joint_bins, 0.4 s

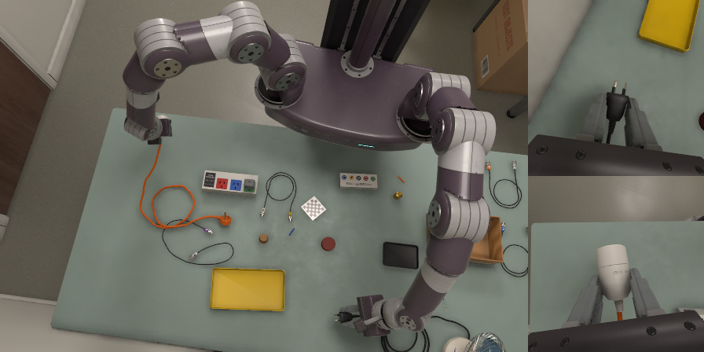R joints 57 32 39 90 -45 32 -34, 186 -530 146, -35 -14 -93, -31 95 -3, 39. L joints 7 57 31 58 54 37 59, 578 141 105, 21 -46 -86, -94 -35 -3, 28. Torso joints 781. Base. Camera 579 -98 1175, -30 -8 -95, -25 97 0

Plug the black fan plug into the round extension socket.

106 94 120 165 203 129 130 4 112 96 146 154 147 119 121 49 128 128 128 128
